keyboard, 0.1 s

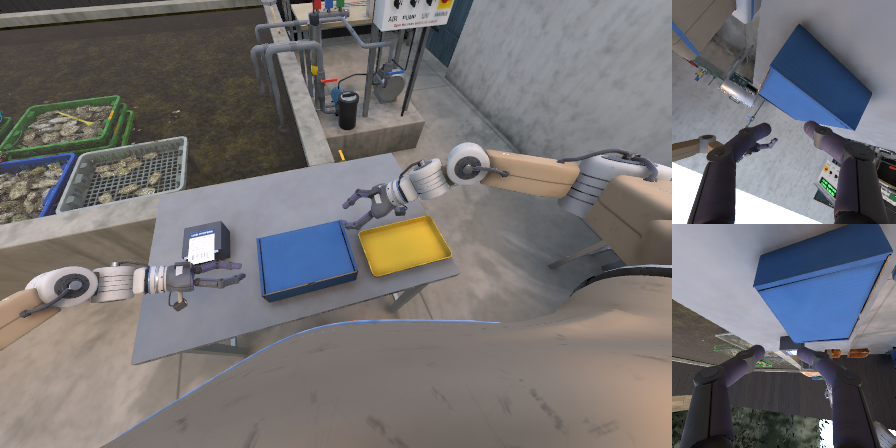R 28 518 349, -71 69 9, -10 3 -99, 37, tips 0 -31 146, 0 23 147. L -254 566 202, 86 44 27, -49 55 68, 37, tips 0 31 146, 0 -23 146. Base. Camera 720, 0 85 52, 100 0 0

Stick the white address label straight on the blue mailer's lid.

R> x11 thumb 0 -1 0 index 0 -3 0 L> a6 r1 k2 q3 l2 x12 thumb 0 1 0 index 0 3 0
